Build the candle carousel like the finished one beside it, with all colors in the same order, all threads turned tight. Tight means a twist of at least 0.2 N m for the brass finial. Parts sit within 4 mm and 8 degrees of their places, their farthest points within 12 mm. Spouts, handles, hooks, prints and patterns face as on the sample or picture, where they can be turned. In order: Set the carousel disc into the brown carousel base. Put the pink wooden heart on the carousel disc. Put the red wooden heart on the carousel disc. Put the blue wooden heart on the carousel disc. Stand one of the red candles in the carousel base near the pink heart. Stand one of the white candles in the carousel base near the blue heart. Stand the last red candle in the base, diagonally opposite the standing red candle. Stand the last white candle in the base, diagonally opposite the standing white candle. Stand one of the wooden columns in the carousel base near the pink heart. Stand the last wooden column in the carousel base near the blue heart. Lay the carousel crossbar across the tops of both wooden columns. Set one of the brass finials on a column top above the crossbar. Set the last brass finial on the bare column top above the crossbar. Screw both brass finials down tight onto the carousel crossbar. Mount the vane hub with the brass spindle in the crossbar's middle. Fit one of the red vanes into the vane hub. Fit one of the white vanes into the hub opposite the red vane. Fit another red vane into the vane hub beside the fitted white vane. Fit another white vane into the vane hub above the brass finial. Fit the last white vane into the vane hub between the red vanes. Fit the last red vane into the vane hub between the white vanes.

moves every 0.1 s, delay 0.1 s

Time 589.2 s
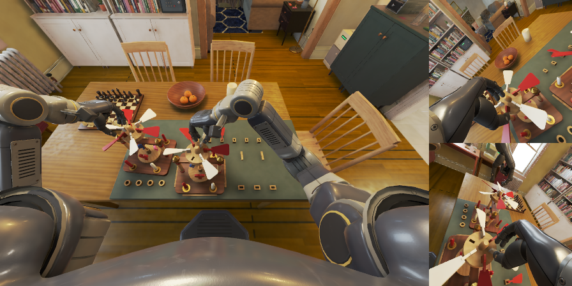C558 R491611319491599490412497548015t515532624i524561625m506562625r490540566l479539560e575611293 L418602325500600501482501402036t515479625i524428626m506428625r490460566l479461560e388602246 E500558

hold
hold
R504493499500503500500 L501495499t500496500i499502500m500502500
R509487499501507499500 L501491499t501489498i499506499m500505499r500500499l500500499
R520485500501510499500 L501492499t500495499i500503499m500502499r499500500l500501500
R532487501501511499500 Lt500501500i500501500m501500500r500500501
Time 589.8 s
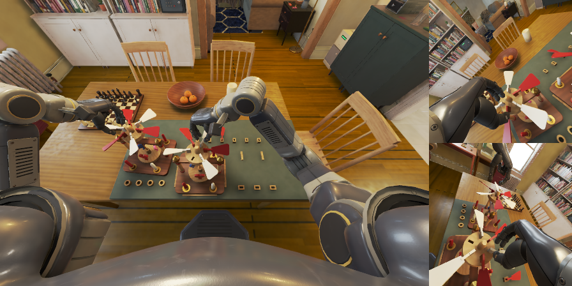C558 R493608319492599491415497552015t515532624i524561625m506562625r490540566l479539560e575610295 L418600325500600501482501402029t515474624i524430625m506430625r490460566l479460559e388600247 E500558

R543491501501511498500 L502499499i500499501m500499501r500500501
R550495502500511498500
R553497502500512498500e528504479
R553498502500511498500e535498478
R552499502501511498500e540494476
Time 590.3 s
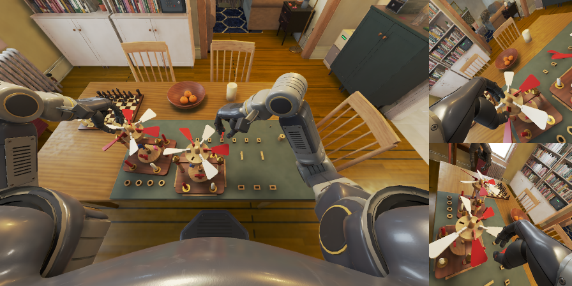C558 R516604321492600494428499569015t515532624i524561625m506562625r490540566l479539560e586612287 L418600325500600501482501402029t515475624i524431626m506430626r490460566l479461560e387600248 E500558

R552499502501511498500e539492473
R552498502500511498500e537490470
R553498502500511498500e528493469
R553498502501511498500e520498469
R552498502501512498500e521494468
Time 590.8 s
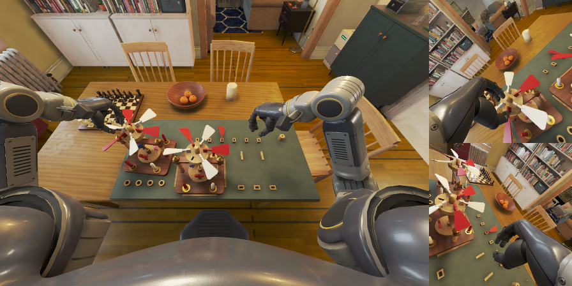C558 R544603322495600497444500583015t515532624i524561625m506562625r490540566l479539560e605608272 L418600325500600501482501402029t515475624i524431626m506430626r490460566l479461560e387600248 E500558

R552498503500512498500e519493470
R552498503500511498500e512497474
R549498502501511498500e507500478
R546499502501512498500e505500482
R539499502501512498500e504499486
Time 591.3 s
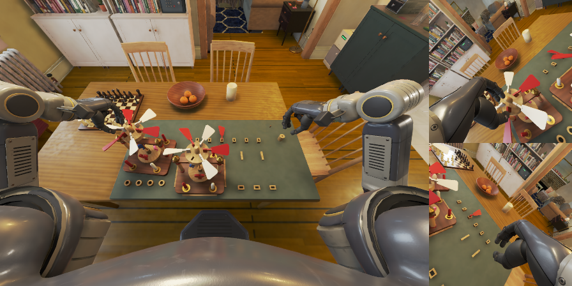C558 R572603324497600499463500593015t515532624i524561625m506562625r490540566l479539560e613607256 L418600326500600501482501402029t515475624i524431626m506430626r490460566l479461560e387600248 E500558

R531499501500511498500
R522499500500509498500
R514499500501508499500
R507499499
R502499499
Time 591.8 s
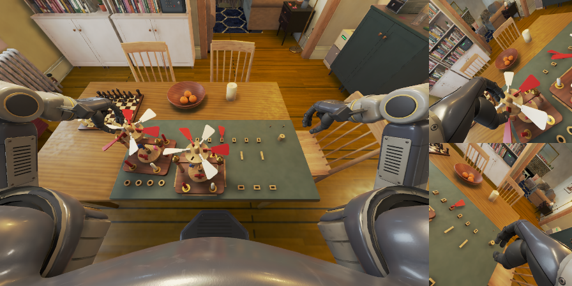C558 R588602325499600500482500598015t515532624i524561625m506562625r490540566l479539560e614607251 L418600326500600501482501402029t515475624i524431626m506430626r490460566l479461560e387600248 E500558

hold
hold
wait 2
R498500499 L499500499
hold
hold
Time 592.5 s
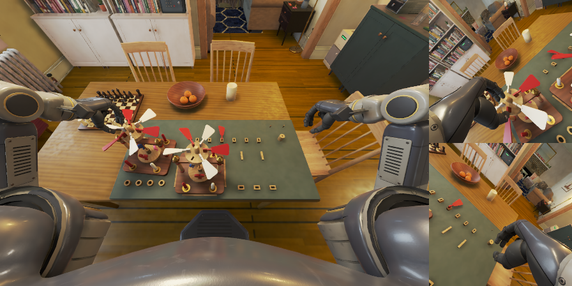C558 R588602325500600500483500598015t515532624i524561625m506562625r490540566l479539560e614607251 L418600326500600501482501402029t515475624i524431626m506430626r490460566l479461560e387600248 E500558

hold
R500497498 L500497499
R500491498e501490500 L500491499e499490501
R500483499e501482501 L500483499e499482501
R500476499e502477503 L500476498e499477503
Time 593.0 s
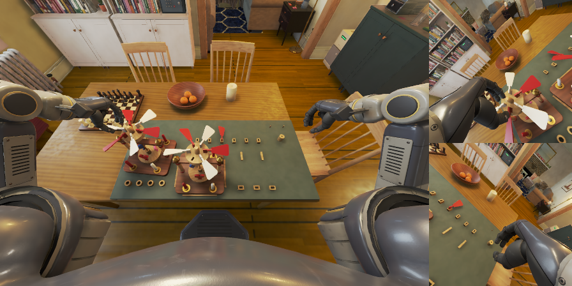C558 R588601325500600500483500598015t515532624i524561625m506562625r490540566l479539560e614607251 L418599326500600501482501402029t515475624i524431626m506430626r490460566l479461560e387601248 E500558

R500476499e502477504 L500475498e499478504
R500480499e500480501 L500480499e500480502
R500482499e499481500 L500482499e500481500
R501481499e499481500 L500481499e500481500
R501484499e498483499 L500484499e502483499
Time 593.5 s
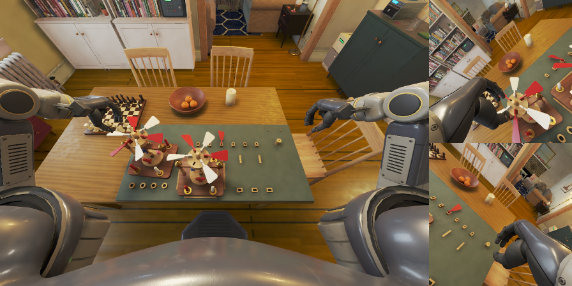C558 R588600325500600500482500598015t515532624i524561625m506562625r490540566l479539560e615606251 L418598326500600501483501402029t515475624i524431626m506430626r490460566l479461560e386600249 E500558

R500492499e497490497 L500492498e503490498
Re498497498
L500500499
hold
hold
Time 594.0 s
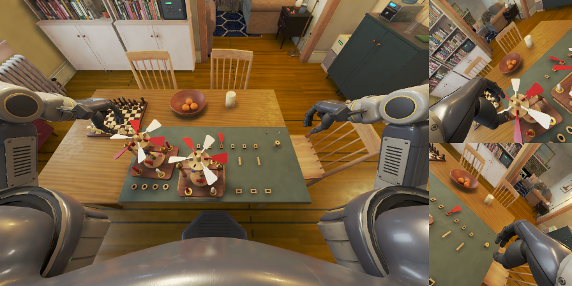C558 R588602325500600500483500598015t515532624i524561625m506562625r490540566l479539560e614607250 L418600326500600501482501402029t515475624i524431626m506430626r490460566l479461560e387600248 E500558

hold
R500499498 B503493500
B508481500
B515467500
B520456500
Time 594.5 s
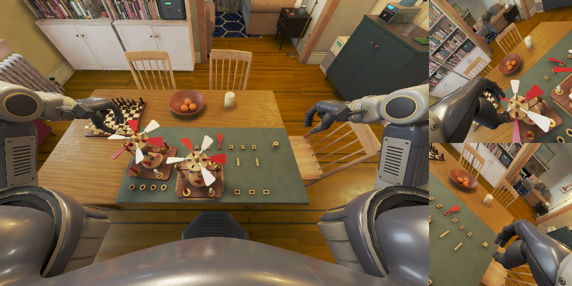C558 R589601326500600501482499598015t515532624i524561625m506562625r490540566l479539560e615607251 L419600326501600501483501402029t515475624i524431626m506430626r490460566l479461560e388600248 E500558

B522450500
B522449500
B520454500
R495497496500500499500 L495500496500500500500 B516463500
B511475500
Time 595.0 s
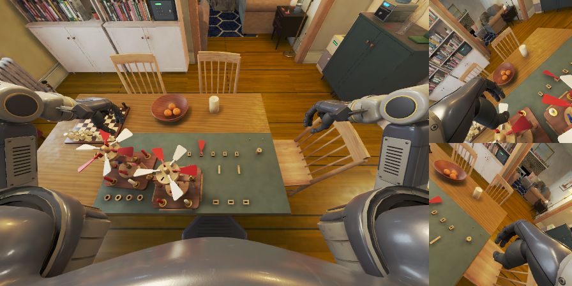C558 R587603325499600500483500598015t515532624i524561625m506562625r490540566l479539560e610607249 L417599325499600500482500402029t515475624i524431626m506430626r490460566l479461560e383600246 E500558

B505489500
hold
hold
hold
hold
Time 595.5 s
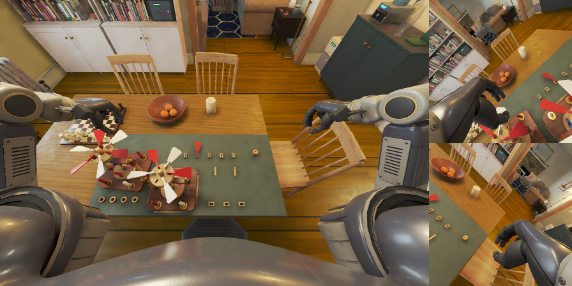C558 R588602325500600500483500598015t515532624i524561625m506562625r490540566l479539560e615606251 L418600325500600500482500402029t515475624i524431626m506430626r490460566l479461560e388600248 E500558

hold
hold
hold
hold
hold
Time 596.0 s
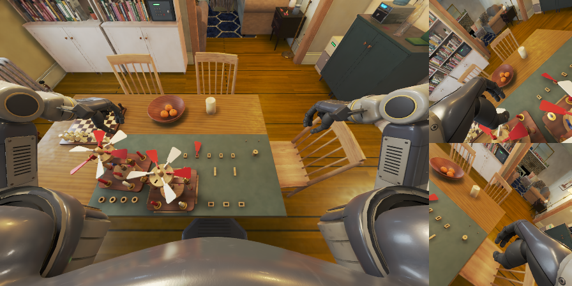C558 R588602325500600500483500598015t515532624i524561625m506562625r490540566l479539560e614606250 L418600325500600500482500402029t515475624i524431626m506430626r490460566l479461560e387600248 E500558

L505500500500494500500
L513502503499488501500
L520511505499484502500
L523521506499482502500
L525528507499482502500
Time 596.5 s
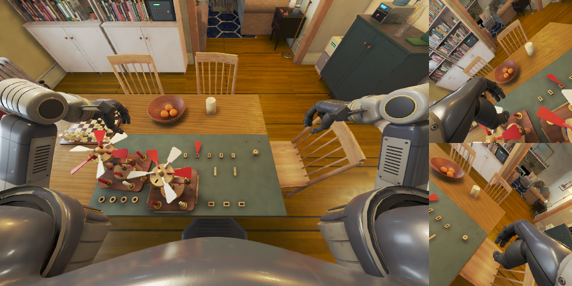C558 R588602325500600500483500598015t515532624i524561625m506562625r490540566l479539560e614606251 L424603327498600499501499400029t515475624i524431626m506430626r490460566l479461560e387600252 E500558

L526531507499482501500
L526532507499482501500e514510523
L525532507499481502500e515509525
L525532507500481502500e519511526
L526532507500482502500e523513526
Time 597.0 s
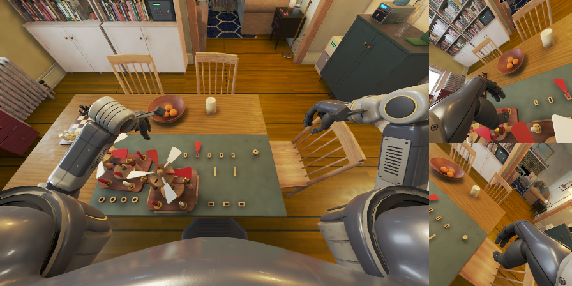C558 R588602325500600500483500598015t515532624i524561625m506562625r490540566l479539560e614606250 L438621332496600496535497406029t515475624i524431626m506430626r490460566l479461560e395605264 E500558

L525533507499482502500e526513526
L525533507499481501500e528512524
L525532507499481501500
L525532507499482502500
L525533507499482502500
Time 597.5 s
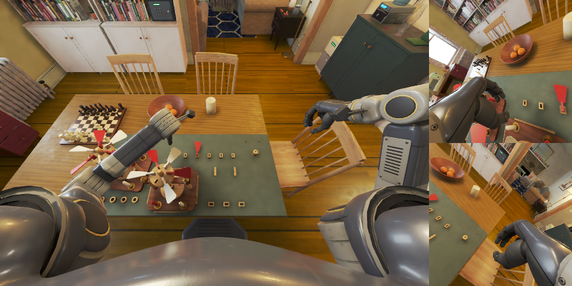C558 R588602325500600500483500598015t515532624i524561625m506562625r490540566l479539560e614606250 L452639336495600492565497424029t515475624i524431626m506430626r490460566l479461560e409612277 E500558

L525533507499481501500
L525532507499481501500
L524532507499482501500e533503517
L524533507500482501500e533500516
L523533507500482502500
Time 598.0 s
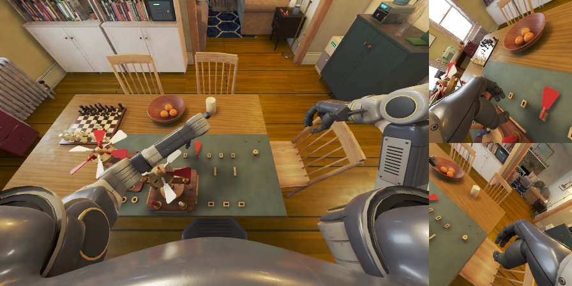C558 R588602325500600500483500598015t515532624i524561625m506562625r490540566l479539560e614606250 L466657340495599488587498452029t515475624i524431626m506430626r490460566l479461560e428617286 E500558

L522533506499482502500
L520532505499482501500
L515528504500482501500
L510524503500482501500
L505518501499484501500
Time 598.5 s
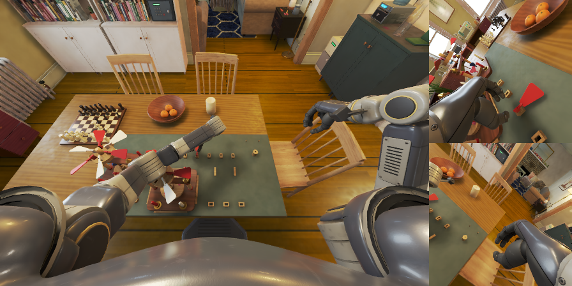C558 R588602325500600500483500598015t515532624i524561625m506562625r490540566l479539560e614607250 L476674343497599485599501484029t515475624i524431626m506430626r490460566l479461560e447616293 E500558

L501512499499488501500
L499506499500494500500
hold
hold
hold
